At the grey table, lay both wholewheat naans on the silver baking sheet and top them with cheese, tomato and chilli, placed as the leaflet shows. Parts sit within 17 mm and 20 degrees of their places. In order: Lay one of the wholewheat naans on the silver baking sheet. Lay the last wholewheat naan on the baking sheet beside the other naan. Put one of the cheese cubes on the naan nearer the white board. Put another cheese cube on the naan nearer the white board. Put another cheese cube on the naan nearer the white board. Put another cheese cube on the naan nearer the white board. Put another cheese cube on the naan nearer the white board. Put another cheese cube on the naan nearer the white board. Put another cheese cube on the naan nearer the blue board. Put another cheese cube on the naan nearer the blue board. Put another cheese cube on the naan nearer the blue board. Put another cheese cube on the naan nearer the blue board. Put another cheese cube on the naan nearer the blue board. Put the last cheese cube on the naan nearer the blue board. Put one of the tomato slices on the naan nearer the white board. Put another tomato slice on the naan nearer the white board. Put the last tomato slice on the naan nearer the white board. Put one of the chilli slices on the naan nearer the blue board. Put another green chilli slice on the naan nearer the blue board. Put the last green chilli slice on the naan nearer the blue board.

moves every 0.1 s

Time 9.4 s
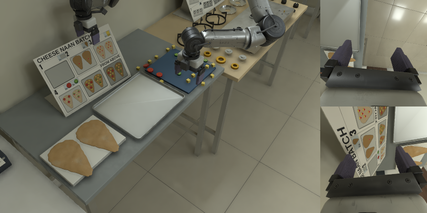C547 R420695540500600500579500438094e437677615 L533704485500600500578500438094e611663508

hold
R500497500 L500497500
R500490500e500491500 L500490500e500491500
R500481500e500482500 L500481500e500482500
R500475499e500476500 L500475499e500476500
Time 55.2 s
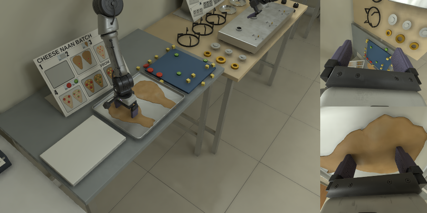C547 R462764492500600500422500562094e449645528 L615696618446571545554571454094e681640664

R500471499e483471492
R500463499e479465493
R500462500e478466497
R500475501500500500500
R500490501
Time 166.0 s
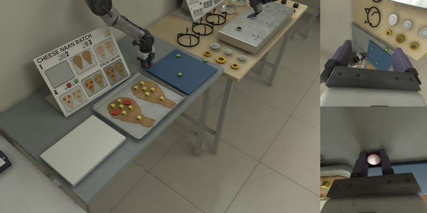C547 R483766580500600500560500580030e434659559 L615696618446571545554571454094e681640664

R500494500500500500497
R500487500
R500477500
R500471500
R500479500500500499497
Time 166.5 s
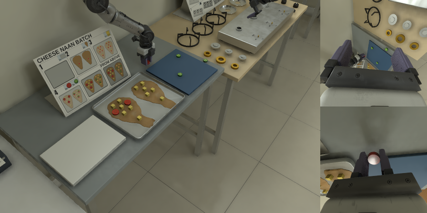C547 R484759580500600500560500580028e430654558 L615696618446571545554571454094e681640664

hold
R500500500500500500500
hold
hold
R498499489500502500500
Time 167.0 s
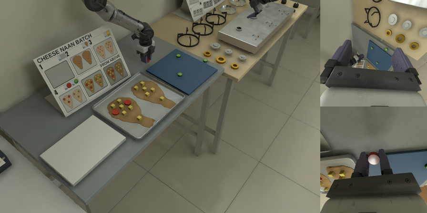C547 R483756580500600500560500580027e429653557 L615696618446571545554571454094e681640664

R497499475500504500500
R495498455500507500500
R493498442500510500500
R491498433500512500500e501482476
R491498431500512500500
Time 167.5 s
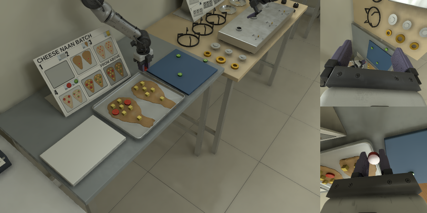C547 R481755561500600500569500572027e429646550 L615696618446571545554571454094e681640664

R492497430500511500500
R492497431500511500500
R491497431500512500500
R491497431500512500500
R492497431500512500500
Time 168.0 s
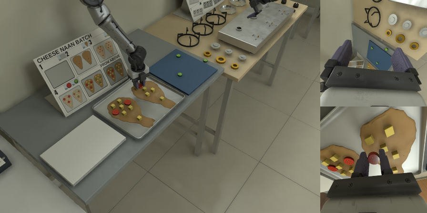C547 R476754522500600500584500554027e432641540 L615696618446571545554571454094e681640664

R492498431500512500500
R492499434499513500500e521503481
R492502439499512500500
R494513454500508500500
R497524471
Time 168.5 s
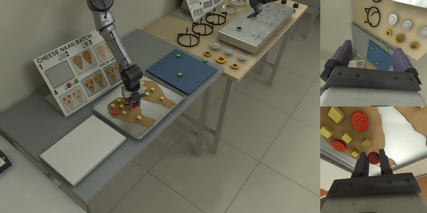C547 R472754492500600500593500538027e443644531 L615696618446571545554571454094e681640664

R499526488
R499521497499500501512
R499512501
hold
R501501500500500500500
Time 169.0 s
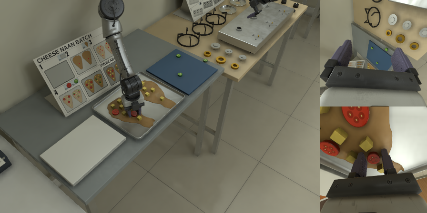C547 R472764487500600500593500536039e452652531 L615696618446571545554571454094e681640664

hold
hold
hold
hold
R499489501
R501478502500499500497
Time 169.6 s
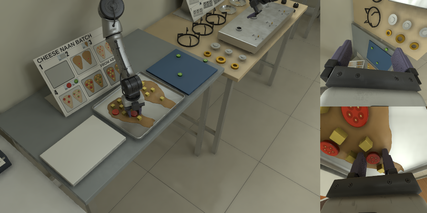C547 R472763487500600500593500536039e450651531 L615696618446571545554571454094e681640664

R507469509500496500500
R517470520500492500500
R528479535500486500500
R536490545501480500500
R542497552501478500500
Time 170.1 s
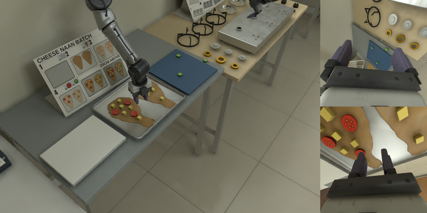C547 R482750499500600499585501553036e440642532 L615696618446571545554571454094e681640664

R544498553501477500500e504505500
R543498553500477499500e508508499
R543497552500478499500
R542497553501478500500
R543498552501478500500
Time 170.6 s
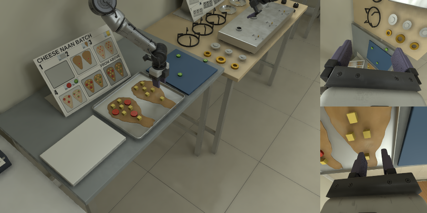C547 R504749526500600500557500582036e444647532 L615696618446571545554571454094e681640664

R542498552500477500500
R542497552500478500500
R541497550500479500500e530522500
R538497546500480500500
R529498535500484500500
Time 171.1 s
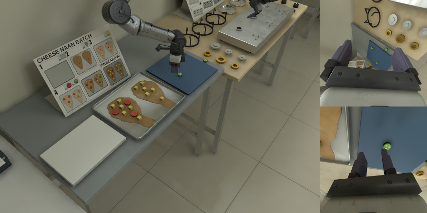C547 R525748552500600499522501598036e458658533 L615696618446571545554571454094e681640664

R519499525501490500500
R509500512500495500500
hold
hold
hold
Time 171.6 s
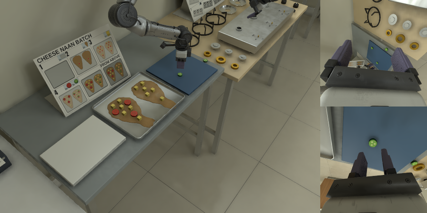C547 R530747558500600499512500599036e463662534 L615696618446571545554571454094e681640664

hold
R500507500501510500500
R500514500501519500500
R499520501500520500500
R500521500500514500500
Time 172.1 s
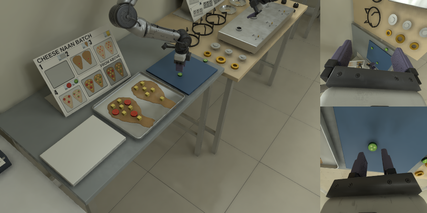C547 R530753559500600500534500594036e462665538 L615696618446571545554571454094e681640664

R500522500500507500500
R500521500e509507504
R500519500
R500516499500500500497
R500509500
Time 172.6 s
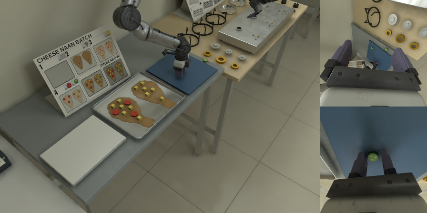C547 R530763559500600500538500593036e466668541 L615696618446571545554571454094e681640664

hold
hold
R500500499499500500497
hold
R500500501500500500497
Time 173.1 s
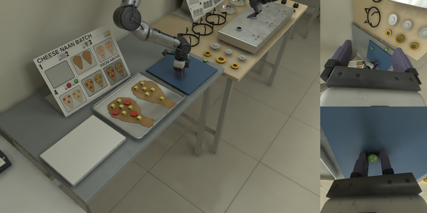C547 R530763558500600500538500593027e466669541 L615696618446571545554571454094e681640664

hold
R500500500500500500497
hold
R500499500500500500497
R500494500
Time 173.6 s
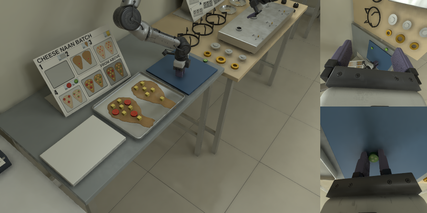C547 R530763559500600500538500593024e466669541 L615696618446571545554571454094e681640664

R500487500
R500477499500500500497
R500471500
R500479500
hold
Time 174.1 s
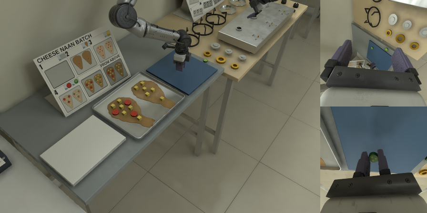C547 R530753558500600500538500593021e462665539 L615696618446571545554571454094e681640664

R500500500500500500497
hold
hold
hold
R491500494500502500500
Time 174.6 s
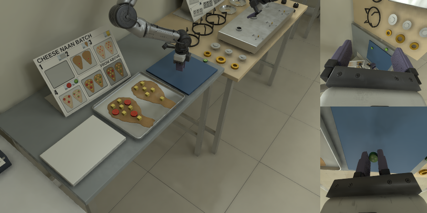C547 R530753558500600500538500593020e462665539 L615696618446571545554571454094e681640664

R479500486500503500500
R463500474500505500500e473480494
R453500466500507500500e467473493
R446500461500509500500e464469495
R443500461500509500500
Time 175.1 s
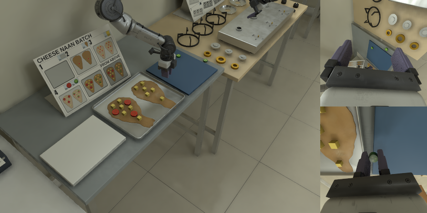C547 R508753543500600500548500588020e448655537 L615696618446571545554571454094e681640664

R443500460500509500500
R443500459500509500500
R445501461500510500500
R449504465500510500500
R462514473
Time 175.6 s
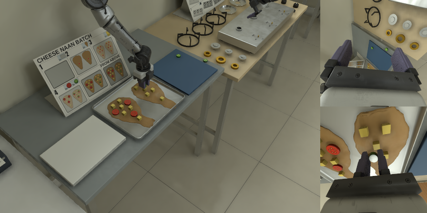C547 R481754524500600500562500578020e435642537 L615696618446571545554571454094e681640664

R476524483
R490526493e513513497
R497520498500500500511
R500510499
R500504501
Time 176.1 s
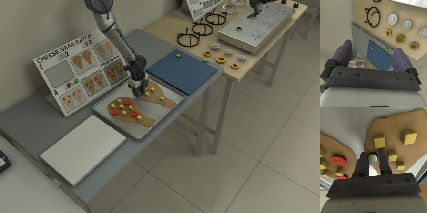C547 R476764521500600500562500578030e439646536 L615696618446571545554571454094e681640664

hold
hold
hold
R500489500
R501477502500500500504
R507469511500498500500
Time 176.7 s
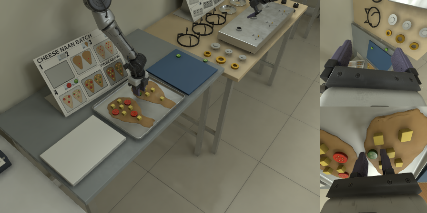C547 R477759521500600500562500578031e437643536 L615696618446571545554571454094e681640664

R516471525500495500500
R526480542500492500500
R532491553500490500500
R537497559500489500500
R538498560500489500500e513524507
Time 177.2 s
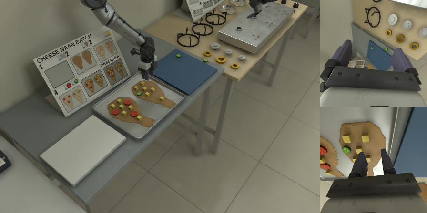C547 R489750542500600500551500586035e434644540 L615696618446571545554571454094e681640664

R537497560500489500500e517526507
R536497559501488500500
R537498559501488500500
R537498559500489500500
R537497559500489500500
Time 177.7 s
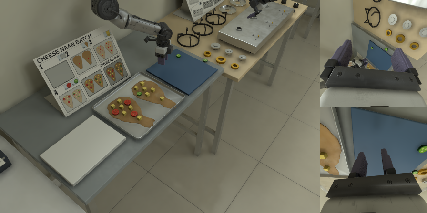C547 R508749572500600500532500595035e444659546 L615696618446571545554571454094e681640664

R536497559500489500500e533535517
R535497556500489500500e536533518
R533497553500490500500e535530521
R525498541500492500500e528523519
R517499528500494500500
